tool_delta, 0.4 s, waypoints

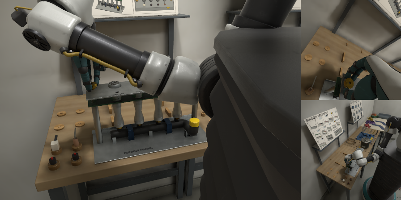R -157 201 518, 0 100 0, 1 0 100, 23, tips 15 27 124, 25 64 125, 6 65 125, -10 41 57, -22 41 52. Base. Camera 393, -1 44 90, 100 2 0

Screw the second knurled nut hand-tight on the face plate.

R499500500500500406505t500499500i499504500m500501500r500499503l501498503 B500500500
